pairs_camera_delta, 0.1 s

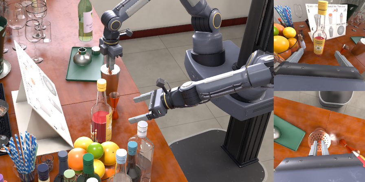R -115 -109 1977, -6 78 62, 59 53 -61, 13. L -8 70 1684, -89 27 37, 14 -60 78, 110. Base. Camera 1294, 6 -78 -62

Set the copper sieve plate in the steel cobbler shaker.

R: position x=+0 y=+0 z=+1 rotation rx=+0.0 ry=+0.1 rz=-0.1 grip=+25 | L: position x=+0 y=+0 z=+0 | base forward=+0 left=+0 turn_left=+0.0
